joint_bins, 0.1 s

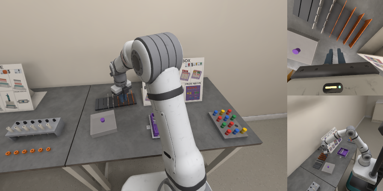R joints -21 28 98 0 55 -17, 561 195 897, -1 -1 -100, 62 -78 0, 14. Torso joints 402. Base. Camera 6 140 1439, 73 -9 -68, -12 -99 0

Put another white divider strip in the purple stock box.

124 137 113 129 135 146 33 128 128 128 128
